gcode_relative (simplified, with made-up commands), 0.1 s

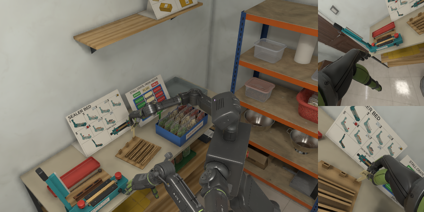R 657 -226 144, 17 -3 -98, 96 -20 17, 0, tips 15 41 124, 25 53 125, 5 53 125, -9 38 58, -21 39 53. L 309 360 344, 0 0 -100, -100 0 0, 96, tips 15 12 123, 21 -106 124, 4 -106 125, -13 -107 122, -28 -104 102. Base. Camera -59 1019 1361, 31 -74 -60, -93 -37 -4

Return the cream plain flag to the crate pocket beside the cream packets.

T1 G91 G1 X-2.0 Y-2.9 Z15.0 A0.0 B0.0 C-0.3 S0.0
